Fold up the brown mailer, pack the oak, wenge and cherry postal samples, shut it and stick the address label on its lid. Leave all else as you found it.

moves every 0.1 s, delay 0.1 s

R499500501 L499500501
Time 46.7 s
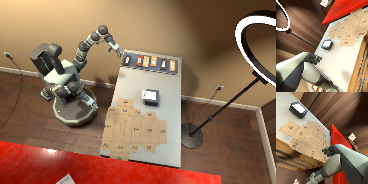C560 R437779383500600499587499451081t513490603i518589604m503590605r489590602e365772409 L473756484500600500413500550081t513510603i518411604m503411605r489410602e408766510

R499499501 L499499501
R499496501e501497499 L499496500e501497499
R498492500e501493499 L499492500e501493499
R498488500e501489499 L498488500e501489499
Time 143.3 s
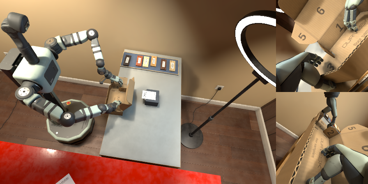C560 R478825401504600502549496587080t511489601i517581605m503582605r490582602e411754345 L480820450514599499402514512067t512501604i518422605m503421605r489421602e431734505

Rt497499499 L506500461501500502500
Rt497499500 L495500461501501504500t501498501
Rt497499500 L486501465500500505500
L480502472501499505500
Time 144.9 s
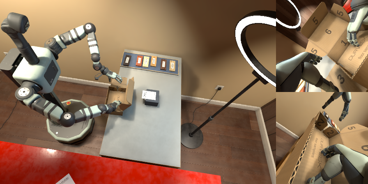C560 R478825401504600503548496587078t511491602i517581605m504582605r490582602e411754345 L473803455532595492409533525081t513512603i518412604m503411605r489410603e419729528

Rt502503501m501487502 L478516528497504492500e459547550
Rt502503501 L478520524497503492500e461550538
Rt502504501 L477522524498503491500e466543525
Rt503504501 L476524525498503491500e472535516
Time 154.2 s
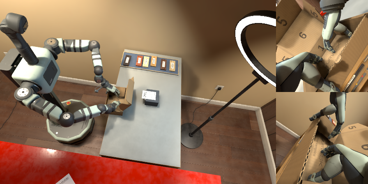C560 R477824399503600501549498587072t512498604i518582605m503583605r490582602e411753345 L470818428503600500405502531081t516513602i518412605m503410606r490407601e433751501

Rm501506501 Lr499504501
Rt500502500m501505500 Lt497495501r499504501
Rt501508501i499496501m501496501 Lt497497501r499504502
Rt502517501i499491501m500491501 Lt497497501r498504502
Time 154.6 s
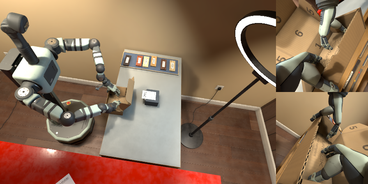C560 R477825400502600500548499588078t511497604i518582605m503592605r490582602e412753346 L470819430501600500406501535081t514509603i518411604m503410606r490409601e432751502

Rt502524500i500486501m500487501 L501505505500503500500t497496501
Ri500487501 L499505508500509499500t498497500r498504501
Rt502517500i500491501 L497506512500514498500r499504501e491505524
Rt501508501i500495501m500493501 L496505513500517497500e489506528
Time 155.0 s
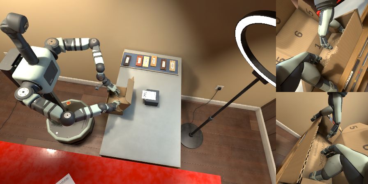C560 R477824400501600500548500588064t512505605i517578606m503585605r490582602e412752346 L470820431502600500410502543081t512506604i518411604m503410606r489409602e431751507

Rt501502501i500498501m500494501 L496504512500517496500
Rt500499500i500501500 L497504511501516495500t501503500
Rt500497500m500497500 L497504510501516495500t501504500
Rt500496500i500503500 L498503510501516494500t501504500
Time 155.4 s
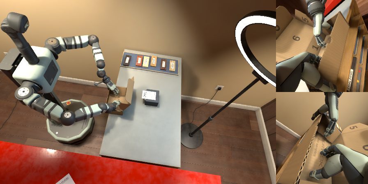C560 R477824401501600500548499588061t512506605i517576606m503582605r490582602e412752346 L469821435508600500421506561081t511507603i518411604m503410606r489409602e428752514

Rt500495500i500504500m500498500 L501503511502518493500t501502500r499505501
Rm500499500 L505503514503523491500
Rt500494499 L508502515504526489500t500494502i500503501m500504500r500502500
Ri500505499 L511500515504525489500t500499500i500505501m500505500r501500500e491500514
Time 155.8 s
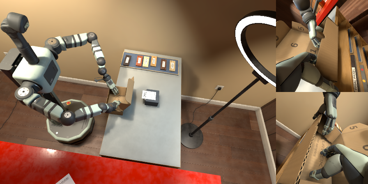C560 R477824400501600500548500588060t512506606i517576606m503581605r490582602e412752347 L470822440520598499446512583081t513511603i518411604m503410606r489410602e423751523

Rt501493499 L514499513505524490500
L513500511506523490500i500505500m500499500
Rm500501500 L512498508507522490500t500496501i500501500m499500500r499501500
L511498505507519491500t500488502i499504501m499502500r499501500
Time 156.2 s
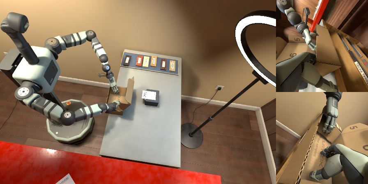C560 R477824401501600500548499588060t512505605i517576606m503580605r490582602e412752346 L475821444533594497479510597081t513509603i518416605m504412605r490410602e422750525

Rt501493500 L509498502507517491500t500489502r500501500
L508498500506515492500t500492501i499506501m500503500r500501500
L507500498505511493500i499506501r500501500
L506501496502506494500t500497500m500502500r500501500
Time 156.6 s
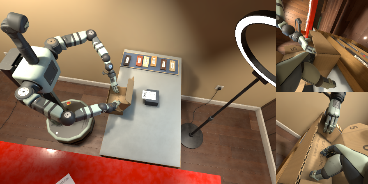C560 R477824401501600500548500588060t512506605i517576606m503581605r490582602e412752347 L478819444543590496504502600070t513498605i518416605m503415605r490412602e424747522

L503502496500502495500i500506501m500502500r500501500
L502502497500500496500t500498500m500502500r500501500
L502502497500499496500t500498500i500505500m500502500r500501500
L502503497500499496500t500498500i500505500m500502500r500501500
